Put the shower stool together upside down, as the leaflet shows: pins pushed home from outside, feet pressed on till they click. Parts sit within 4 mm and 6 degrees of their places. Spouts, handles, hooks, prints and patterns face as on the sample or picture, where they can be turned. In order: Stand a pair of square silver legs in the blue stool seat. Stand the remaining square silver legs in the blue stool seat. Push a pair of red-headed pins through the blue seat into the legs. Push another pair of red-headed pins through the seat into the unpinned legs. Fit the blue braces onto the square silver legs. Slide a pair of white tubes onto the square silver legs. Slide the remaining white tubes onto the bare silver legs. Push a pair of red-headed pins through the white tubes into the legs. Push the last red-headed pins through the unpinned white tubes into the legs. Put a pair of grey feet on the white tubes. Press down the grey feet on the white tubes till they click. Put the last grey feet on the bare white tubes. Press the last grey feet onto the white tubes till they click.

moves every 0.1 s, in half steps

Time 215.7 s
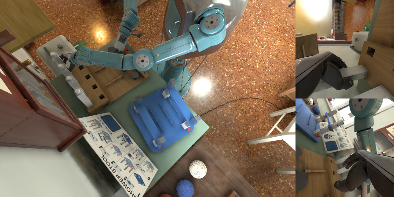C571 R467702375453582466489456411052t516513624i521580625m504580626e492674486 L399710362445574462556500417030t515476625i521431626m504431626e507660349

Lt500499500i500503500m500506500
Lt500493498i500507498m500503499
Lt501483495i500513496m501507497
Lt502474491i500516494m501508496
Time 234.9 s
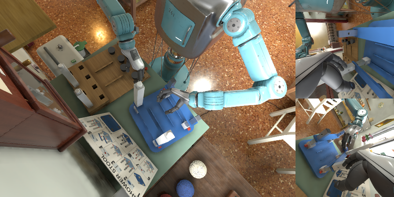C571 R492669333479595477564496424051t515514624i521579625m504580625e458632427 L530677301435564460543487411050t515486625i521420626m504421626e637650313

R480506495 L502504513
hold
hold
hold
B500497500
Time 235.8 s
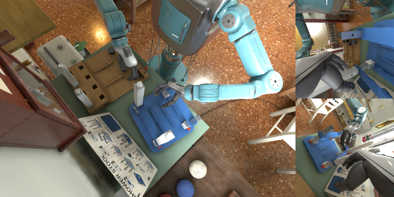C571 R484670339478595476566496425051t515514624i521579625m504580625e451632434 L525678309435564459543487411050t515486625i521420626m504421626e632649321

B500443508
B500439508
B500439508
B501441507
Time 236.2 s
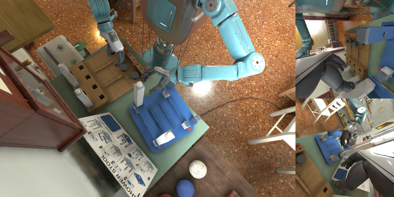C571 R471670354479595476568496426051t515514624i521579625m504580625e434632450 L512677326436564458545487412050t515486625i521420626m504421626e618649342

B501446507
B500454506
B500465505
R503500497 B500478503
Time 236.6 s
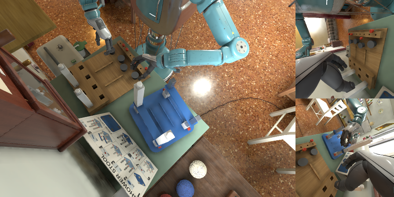C571 R457670369480595475569496428051t515514624i521579625m504580625e420632463 L499677341437564457547487413050t515486625i521420626m504421626e606649358

B500491501
hold
hold
hold
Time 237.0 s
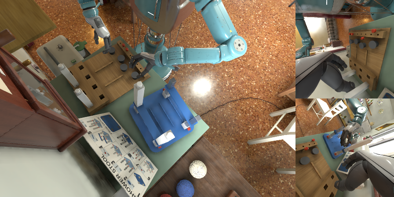C571 R456670371480595475569496428051t515514624i521579625m504580625e418632464 L497678343437564456547487413050t515486625i521420626m504421626e604649360

hold
hold
hold
R486508494499500501500 L487506498497500503500
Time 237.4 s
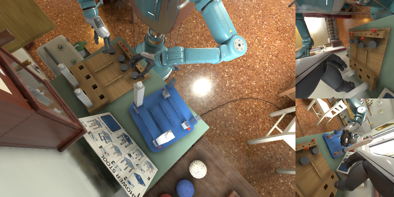C571 R455670371480595475569496428051t515514624i521579625m504580625e418632464 L497677343437564456547487413050t515486625i521420626m504421626e604649360

R469518487496500504500 L470514497495498507500
R451530480494500508500 L446524498493498510500
R440536476493500510500 L426534503491498514500
R436540475491500511500 L412542508492496515500
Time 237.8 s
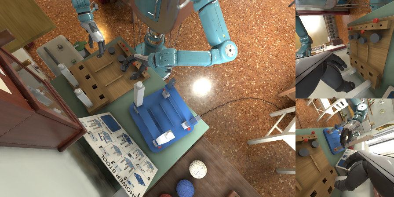C571 R446675368475593472570497428051t515514624i521579625m504580625e418636465 L487682343433558453549486414050t515486625i521420626m504421626e596659359

R436540475490502512500 L405548509492496515500
R440538476491504514500 L403550507494496514500
R444538475491506514500 L404552502497496514500
R446542474489506515500 L405552492498494515500
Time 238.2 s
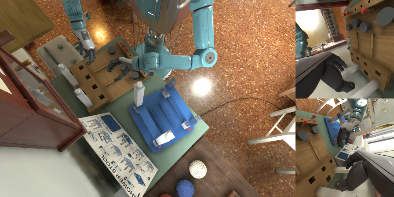C571 R433683362466588466568498427051t515514624i521579625m504580625e419640465 L466692344429549449553488416050t515486625i521420626m504421626e580673362

R447546472488508516500 L409552478498494515500
R450550472488510516500e513520491 L417550460501494516500
R456554473488510516500e516522488 L427548442502494514500
R464552473489508515500 L448540429504494513500
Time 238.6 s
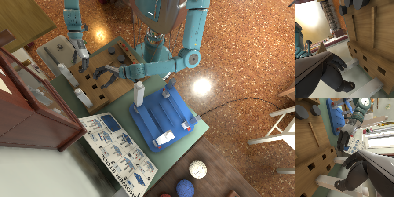C571 R422693356454580462563500423051t515514624i521579625m504580625e422645462 L448702337426541446557494418050t515486625i521420626m504421626e563679366

R471548478491508514500 L465530426502494511500
R481532482493506510500 L480516437502496509500
R491522490495504507500 L490510457503498506500
R496510496 L497504476
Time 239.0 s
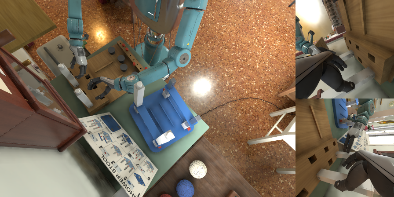C571 R418700352447575460560500420051t515514624i521579625m504580625e426649460 L443706325425538445559499419050t515486625i521420626m504421626e552679367

R499506499499502501500
L501500499500498500500
hold
hold
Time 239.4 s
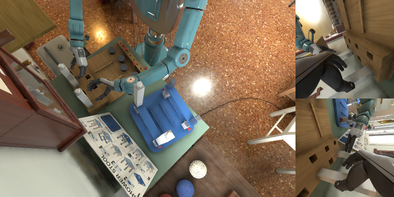C571 R417701352446574460559500419051t515514624i521579625m504580625e426650460 L443706323425537445559500419050t515486625i521420626m504421626e551679368

R492508494 L489506488
R482520487 L478512479
R477532481 L467516473
R475536482 L466518475
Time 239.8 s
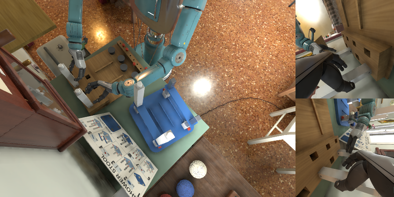C571 R414705350446574460559500419051t515514624i521579625m504580625e429651456 L439708320425537445559500420050t515486625i521420626m504421626e544677368

R477532483 L468514477
R481524488 L474512483
R489514491 L485508489
hold
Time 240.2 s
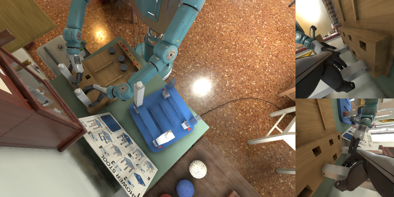C571 R410710347446574460559500419051t515514624i521579625m504580625e436653451 L434711316425537445559500419050t515486625i521420626m504421626e533671368

hold
Rt500503500i500497500m500498500 Lt500497500i500503500m500503500
Rt500509500i500492500m500492500 Lt500491500i500509500m500509500
Rt500512500i500488500m500488500 L500500500t500487500i500512500m500513500
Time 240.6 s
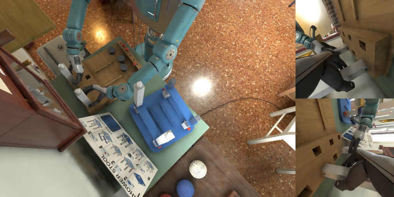C571 R410710347446574460559500419045t515517624i521576625m504577625e437653451 L434711316425537445559500420044t515483625i521424626m504424626e532671368

Rt500511500i500488500m500488500 Lt500488500i500513500m500513500
Rt500510500i500495500m500490500 Lt500497499i500503499m500502499
Rt500498500i500499500m500495500 Lt501492497i500505498m501502498
Rt500507498i500494498m500499499 Lt501481494i499510496m501504497
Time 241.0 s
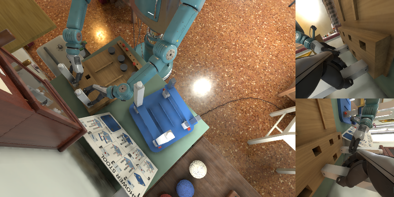C571 R410710347446574460559500419028t515524625i521568626m504567626e437653451 L434711316425537445559500420028t515475624i521432625m504432625e532671368

Rt501517495i499488497m500496498 Lt502477493i499514496m500507498
Rt502526492i499484495m500494497 Lm500507498
Rt502524492 Lt502478493i500515495m500509497
Rt502525492i499483495m501491497
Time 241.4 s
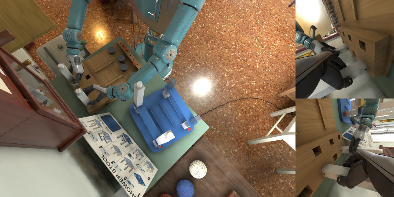C571 R410710347446574460559500419026t515526624i521566625m504567625e437653451 L434711316425537445559500420026t515473624i521432625m504432625e532671368

Li499515496
hold
hold
R500480500 L500480500
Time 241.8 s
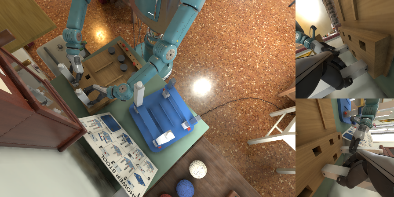C571 R410710347446574460559500419026t515526624i520566625m504567625e437653451 L434711316425537445559500420025t515473624i521433625m504432625e532671368

R501460501 L500460500
R501438501499502501500 L501438501499500499500
R507430505497502503500 L505428509496500496500
R520432519494506505500 L519420526493502495500
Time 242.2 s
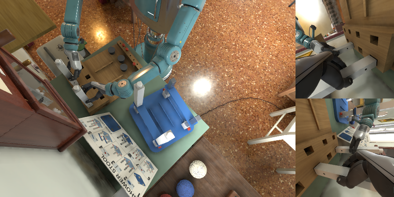C571 R411699347445573460559500419026t515526624i520566625m504567625e430648454 L434700316426538444560498420025t516473624i521433625m504432625e539672365

R537442534493508507500e447476549 L534420545492504494500e581496466
R551448543493510504500 L547422560493508495500
R559450546493510504500 L555426569497508497500
R562454549496510504500 L562432570499510499500
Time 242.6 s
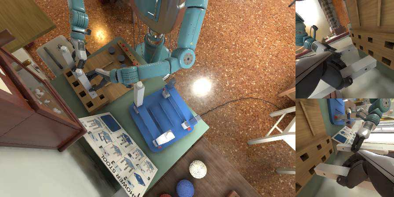C571 R420688356439569460553498415026t515526624i520566625m504567625e421646464 L443684327426538445556492418025t516473624i521433625m504432625e556670359

R563454548497510503500 L565434568499512499500
R566452545499510501500 L571436562500512500500
R569454542499510501500 L577438560501514501500
R565454535499512501500e503486489 L577446551501514501500
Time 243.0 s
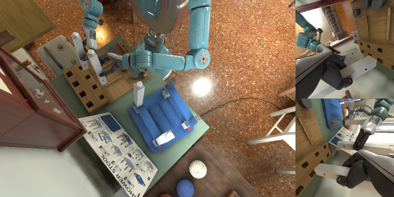C571 R433678365435567463547497412026t515526624i520566625m504567625e419646468 L458671341422538451550491414025t516473624i521433625m504432625e573667357

R561456528501512501500 L573452541501514504500
R547462519503508500500 L560464527501514504500
R534472510501506499500 L543474515503512503500
R515486505 L524484505
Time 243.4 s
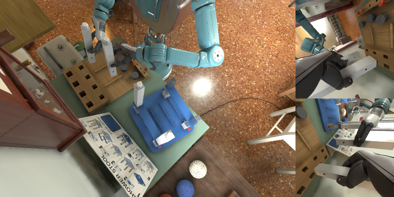C571 R443671370433567468541498409026t515526624i520566625m504567625e420643464 L470664348417537459542493409025t516473624i520433625m504432625e586662357

R506494500
L500498500
hold
hold
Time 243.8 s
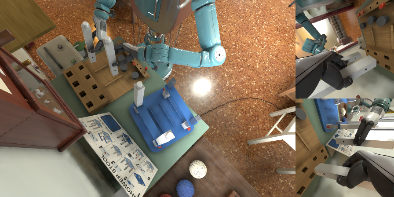C571 R443670370433567469540498409026t515526624i520566625m504567625e421643463 L471663348416537460541493409025t516473624i521433625m504432625e587661357

Lt500478493m500508498
B500501500
B499507505
B496518514
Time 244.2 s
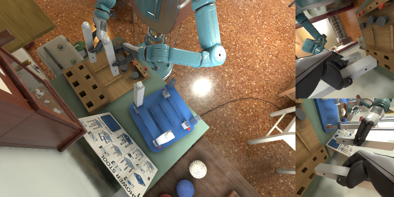C571 R444670369433567468541497409026t515526624i520566625m504567625e422643462 L472663348417537459541493409025t515473624i520433625m503432625e588661356

B492532524
R509498498501500501500 B489544533
B486553540
B485557543
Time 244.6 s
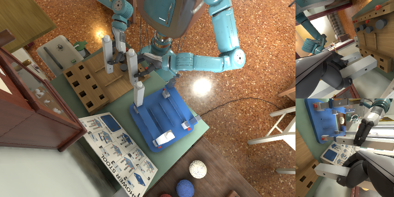C571 R471670352436567462549498413026t515526624i520566625m504567625e439643442 L500663333421537452550493414025t515473624i520433625m503432625e615661353

B485558543
B486555542
B487548537
B490538530
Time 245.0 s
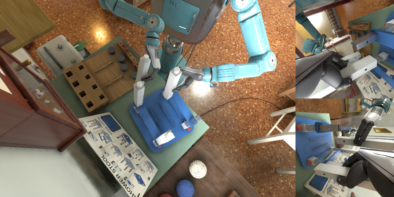C571 R509670332441567455560498420026t515526624i520566625m504567625e465643418 L541663317427537442560494420025t515473624i520433625m503432625e651661351

B493526520
B497513510
hold
hold
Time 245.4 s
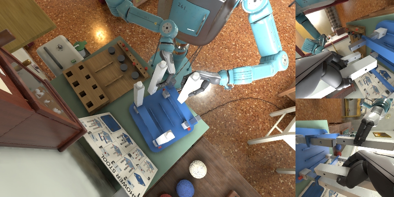C571 R521670328443567452563498422026t515526624i520566625m504567625e474643411 L554663314430537439563494423025t515473624i520433625m503432625e662661352

hold
hold
hold
hold
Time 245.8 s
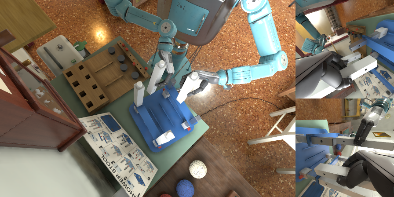C571 R520670328443567452563498422026t515526624i520566625m504567625e474643412 L553663314430537439563494423025t515473624i520433625m503432625e662661352

hold
R510486506500502500500 L509492491500502500500
R523470510500506500500 L518484477501506502500
R535450515500508500500 L527472461503508501500
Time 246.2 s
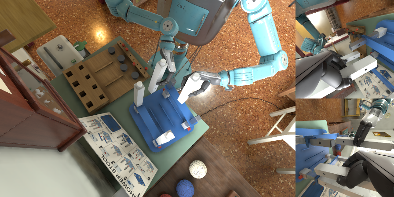C571 R522667329442567453562498421026t515526624i520566625m504567625e475641410 L554661312429537441562494422025t515473624i520433625m503432625e662661352

R546438519500510500500 L535464450505510502500
R554428521503512496500 L544456437504514503500
R562428520505514493500 L551456428504516503500
R565444511509512491500 L552464426504514503500
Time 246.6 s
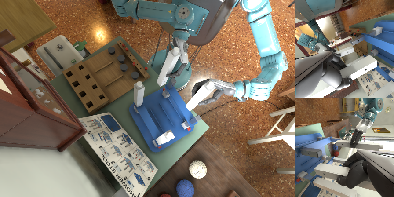C571 R533653333441569459555498416026t515526624i520566625m504567625e484634403 L563653300423538449554497416025t515473624i520433625m503432625e658658348

R562466506511508490500e550460471 L546476433505510504500
R548488502509504491500e534458482 L534490448504508503500
R534498500505504493500e522464491 L523500466503504501500
R518502500e512480496 L511502483500502500500
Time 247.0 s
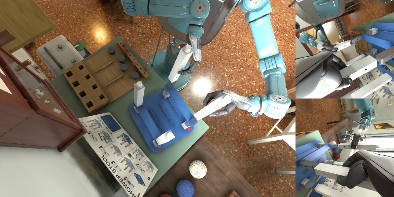C571 R543650334443575466551500414026t515526624i520566625m504567625e493626399 L570650288418537456548501412025t515473624i520433625m503432625e653655344

R507500501501500497500
hold
hold
R500500500
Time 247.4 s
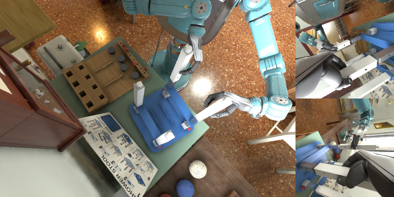C571 R544650334444576467551500414026t515526624i520566625m504567625e493626399 L571651288418537456548500412025t515473624i520433625m503432625e652655343

hold
hold
R498500501
hold
hold
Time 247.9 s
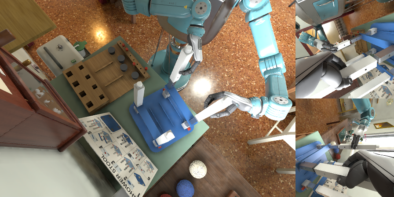C571 R544650334444576467551499414026t515526624i520566625m504567625e493626399 L571651288419537456548500412025t515473624i520433625m503432625e652655343

hold
R502508499e500496500 L500508500
R502518499499500503500e498494501 L499518498
R500522500e498494501 L499522498
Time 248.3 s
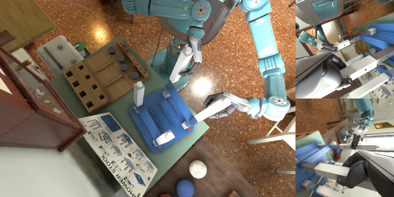C571 R544652334443575467551500414026t515526624i520566625m504567625e493625399 L571653288419537456548500412025t515473624i520433625m503432625e652655344

R501522502e496494502 L500522500
R501520502e496494502 L501522502
R500518500e496494502 L501520502
R500512500e498496501 L500512500
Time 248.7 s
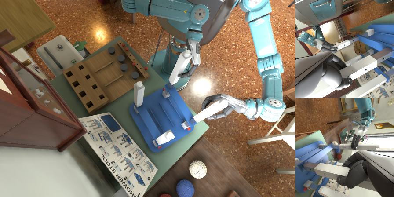C571 R544657334443575466551500414026t515526624i520566625m504567625e492624399 L571658288419537456548500412025t515473624i520433625m503432625e653657345

hold
hold
Lt502479493m501509496
hold
R500506500e498496501 L500506500
